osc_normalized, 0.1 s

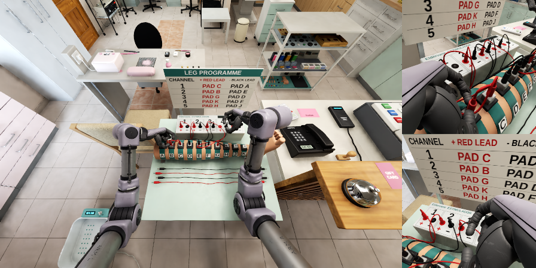R 557 -107 1071, -16 58 -80, 99 5 -16, 9, tips 16 30 108, 22 63 109, 5 44 74, -11 40 66, -27 38 59. L 525 154 958, -37 -54 -75, -89 44 12, 1, tips 16 -36 108, 22 -56 109, 5 -46 62, -12 -43 56, -28 -40 51. Base. Head 0 60. Camera 227 0 1579, 50 0 -87, 0 -100 0

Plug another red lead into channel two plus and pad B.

[0.000, 0.000, 0.000, 0.000, 0.000, 0.000, 0.82, 0.000, 0.000, 0.000, 0.000, 0.000, 0.000, 0.000, 0.000, 0.000, 0.000, 0.000, 0.000, 0.000, 0.000, 0.000, 0.000, 0.000, 0.000, 0.000, 0.000, 0.000, 0.99, 0.000, 0.000, 0.000, 0.000, 0.000, 0.000, 0.000, 0.000, 0.000, 0.000, 0.000, 0.000, 0.000, 0.000, 0.000, 0.000, 0.000, 0.000, 0.000, 0.000]
